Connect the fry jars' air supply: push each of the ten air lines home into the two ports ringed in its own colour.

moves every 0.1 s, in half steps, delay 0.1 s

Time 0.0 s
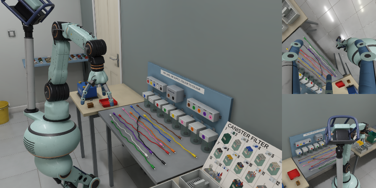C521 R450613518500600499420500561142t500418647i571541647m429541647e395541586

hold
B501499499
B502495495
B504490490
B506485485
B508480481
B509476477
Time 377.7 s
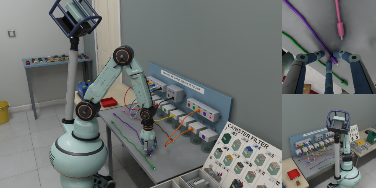C521 R512712555500600500570500429027t500478647i519511646m482511646e479570568

R500512500
R500500500
hold
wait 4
Rt500504500i498499501m502498501
R500502500t500505500i497498501m504498500
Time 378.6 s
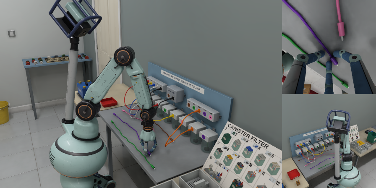C521 R512713555500600500570500429027t500479647i519511646m481511647e479570568

Rt500505500i496498500m504497500
Rt500505500i495497500m505497500
Rt500505500i495497500m504497500
Rt500505500i496497500m504498500
Rt500505500i500500499m501500500
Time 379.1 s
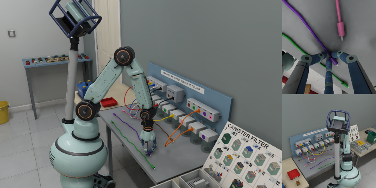C521 R512713555500600500570500429013t500488647i514508647m486507647e479570568

Rt500505500m500501500
Rt500506500
Rt500506500
Rt500506500
Rt500506500i501500501
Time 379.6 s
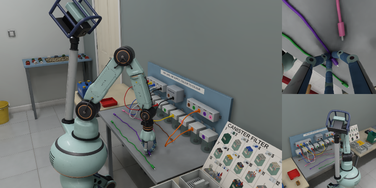C521 R512713555500600500570500429009t500496647i515509646m487508647e479570568

Rt500516490i481488489m520488487
Rt500530475i463478468m538478466
Rt500538461i455472447m543475448
Rt500536466i459474453m540477455
Rt500531473i463477463m535479465
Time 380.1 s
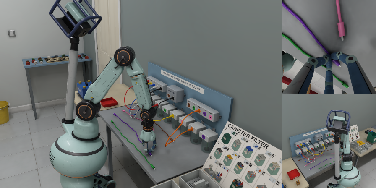C521 R512713555500600500570500429000t500500645i510508645m493504643e480570568

Rt500528476i467478468m532481470
Rt500529475i466478467m533481469
R500498500t500530474i465478466m533481467
R500488500t500531473i465478465m534480466
R500474500i464477464m535480465
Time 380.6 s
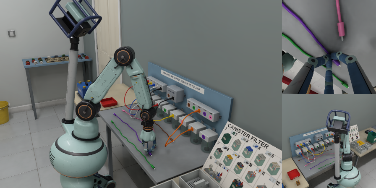C521 R512712555500600500570500429000t500499646i510508645m493504643e479570568

R500462500t500532472i463477463m535480464
R500456500t500532471i463477462m536480463
R500462500
R500472500
R500486500499500502500
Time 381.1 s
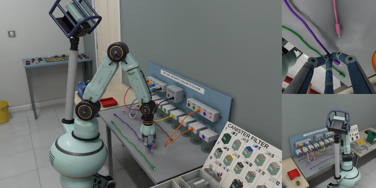C521 R512703555500600500570500429000t500499646i510507645m493504643e471565569

hold
hold
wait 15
Rt500530474i465478466m533481468
Rt500526480i470481474m528484476
Rt500521485i476484481m523487483
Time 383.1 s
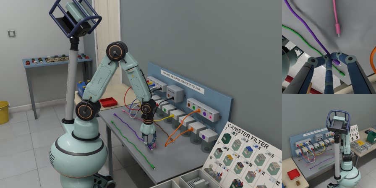C521 R512702555500600500570500429000t500499646i510507645m493504643e470564569

Rt500519487i478486484m521488485
hold
hold
R503478499500496500500
R510456498500492500500
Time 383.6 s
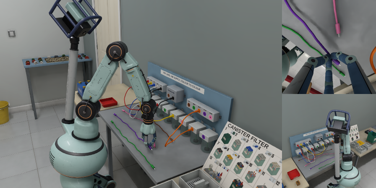C521 R512701555500600500571500429000t500499646i510507645m492504644e470564569

R524440496501482498500
R539430493500470500500
R549426491500464500500t500522485i475484481m524487482
R552428490500462500500t500525480i471482475m528484476
R555428489498462499500t500529476i467480469m532482470
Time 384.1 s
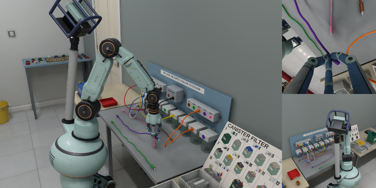C521 R521683553500600500585500448000t500499646i510507645m493504644e461560570

R555428489498462499500t500532472i464478463m535480464
R555428489501464498500t500535468i461476457m538479458
R557428488501462498500t500538463i459475450m540478452
R559432489500462500500
R564440489500464500500i460475451m539478453
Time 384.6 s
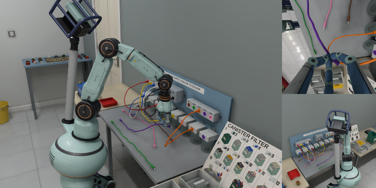C521 R538661550501600500599499485000t500499646i509507645m494504643e461560570

R574454486499464497500
R580468484499464497500
R587480483501462498500
R589494484501462498500
R583514486499464497500
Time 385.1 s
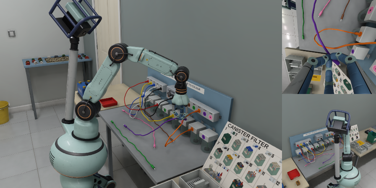C521 R560653546502600500598498521000t500499646i509507645m494503643e477568565

R577534489499464497500
R558558496501462498500
R537578503501462498500
R523586507500464496500
R518588509500464496500
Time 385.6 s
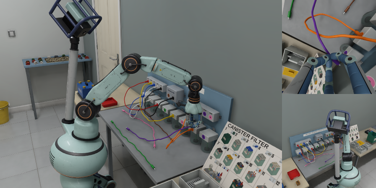C521 R575670546503600501585497553000t500499646i509507645m494503643e492581563

R518586509501466498500
R518582509501472498500t500536466i461476455m538478457
R520560510501484498500t500533470i464477461m535480463
R519538512t500530474i467479467m532482469
R513516509t500527479i470481473m529484475
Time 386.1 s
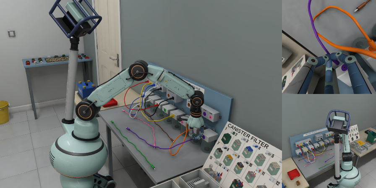C521 R580688549503600502572496570000t500498646i509507645m494503643e500590562

R505504503t500522484i476485481m523487483
Rt500520487i479486484m521489486
Rt500520486m521489485
hold
hold
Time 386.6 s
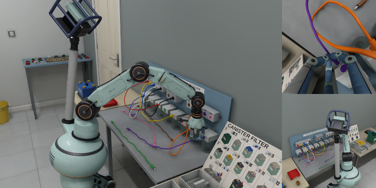C521 R580689549503600502572496570000t500498646i509507645m493503644e500590562

hold
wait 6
R502500501500498500500
R505498503498496499500
R507496504498494499500
R509496504500492500500
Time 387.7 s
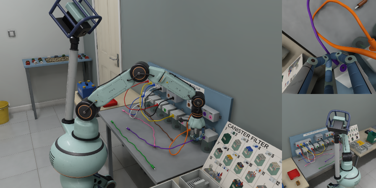C521 R581688549504600502570496571000t500498646i509507645m493503644e500591563

R508498506500492500500
R508498506500494500500
R509498504500496500500
R510502503
R508506502
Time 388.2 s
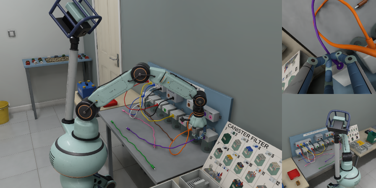C521 R584688551503600502566496575000t500498646i509507645m493503644e502593563

R508506502
R507502504
R505500503
R505498503
R505498503t500524482i474484478m526486479
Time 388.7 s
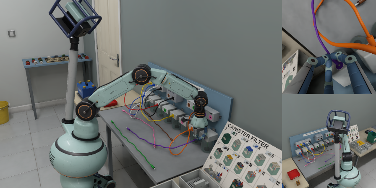C521 R585689551503600502566496575000t500498646i510506645m492503644e503594563

R508500506t500528478i469482472m530484473
R512500508t500532473i466479466m534482467
R513500509t500535469i463478460m537481462
R514500507t500537465i461476454m539480456
R518500509t500539462i460476450m540479453
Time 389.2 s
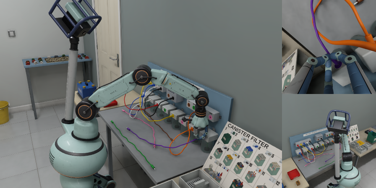C521 R586688552503600502566497575000t500498646i509506645m493502643e504596563

R500502500
hold
R502500501500500500500i460476451
hold
hold
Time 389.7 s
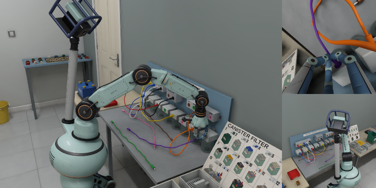C521 R586689552503600502566497575000t500498646i509506645m493502643e504595563

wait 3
R505500503
R508498502499502497500
R512498504
R514500507
R518500509
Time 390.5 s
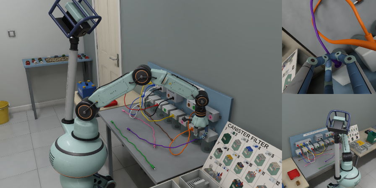C521 R587688552503600501567497575000t500497646i509505645m493501643e504596563

R520500510
R523500512
R521502511
R523500512m539481454
R527500513
